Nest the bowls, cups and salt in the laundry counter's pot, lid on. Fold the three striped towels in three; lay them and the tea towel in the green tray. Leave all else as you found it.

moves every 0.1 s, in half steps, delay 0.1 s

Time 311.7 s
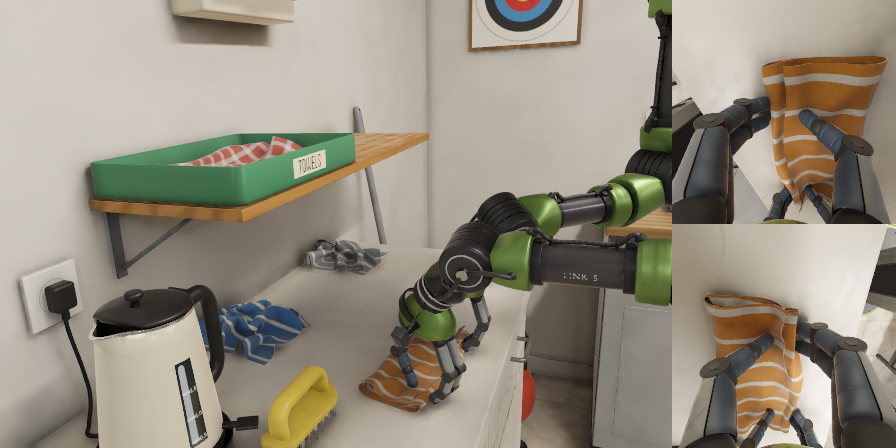C515 R551616477497600501592504462019t500481645i512517646m488517646e649552500 L532617442499600502427498569030t500524646i512477647m488477647e620549388

Rt500504500i500495500 L505506496500500500500t500495500i500505500m500505500
R506502498t500504500i500495500m500496500 Lt500495500i500505500m500505500
Rt500504500m500496500 L508504497t500495500i500505500m500505500
R507504499t500504500i500495500m500496500 Lt500495500i500505500m500505500
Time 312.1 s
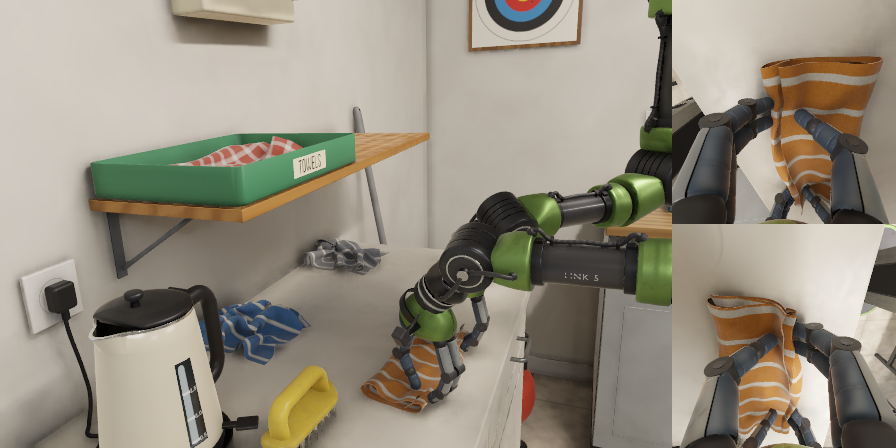C515 R551616477497600501592503462011t500485645i512512647m488513646e649552500 L532617441499600501427498569021t500519646i512482647m488482647e620549388

Rt500504500i500495500m500496500 L508506497t500494500i500505500m500505500
Rt500505500i500495500m500495500 L509506495t500499500i500505500m500506500
Rt500500501i500494500 Li500506500
Rt500499500i500494500m500495500 L508506494t500500499i500506499m500507499
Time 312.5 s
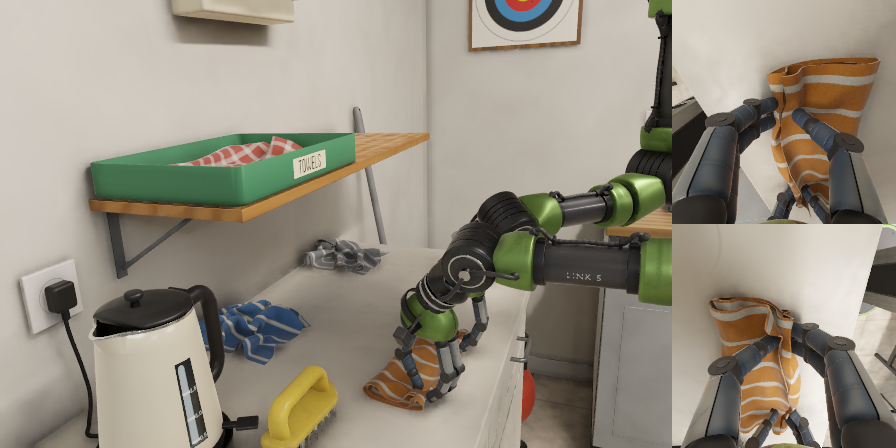C515 R551616477497600501592503462005t500487646i512509647m488510647e650552500 L532617441498600502427498569014t500518646i512487647m488486647e621549387

Rt500500499i500493499m500494499 Li500506500m500506500
Ri500492499m500493499 Li500506500m500506500
Rm500493499 Li500505500m500506500
Rt500501500i500498499m500493499 Li500506500m500506500
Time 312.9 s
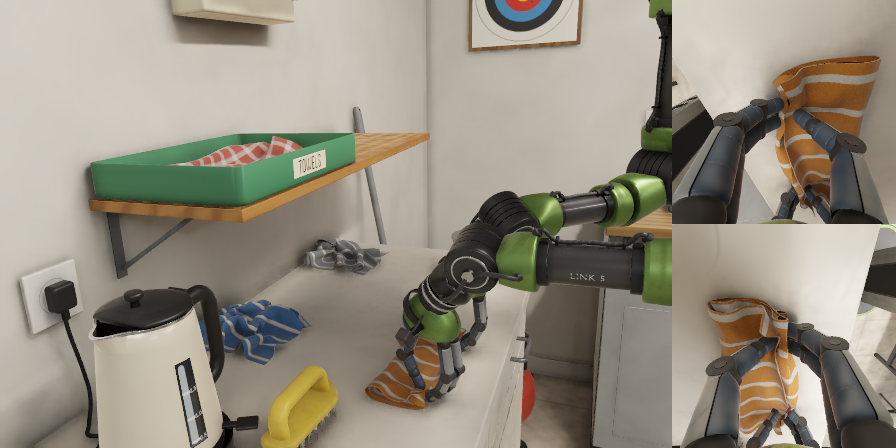C515 R552616477497600501592503462004t500484646i512505648m488507647e650552500 L533617440499600502427498569010t500519646i512493647m488491647e622549387

Rt500503499i500496498m500497499 Li500506500m500506500
Rt500515494i500488494m500489494 Lt500499500i500506500m500506500
Rt500525487i500480489m500482489 Li500502499m500503499
Rt500530483i500475486m500477487 Lt500486495i500510495m500511495
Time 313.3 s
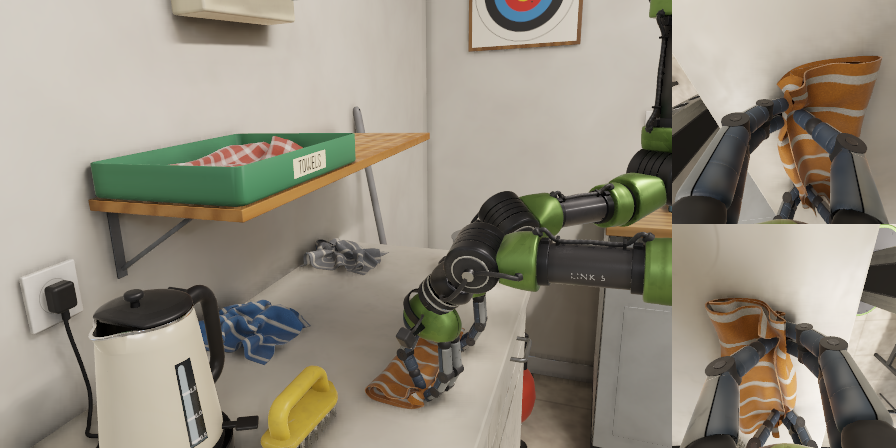C515 R552616476497600501592503462001t500485645i512503647m488504646e650552500 L533617440499600501427498569006t500520646i512497648m488495648e622549387

R501504502 Lt500475489i500518490m500519490
Lt500469484i500522487m500523487
Lt500473485
hold
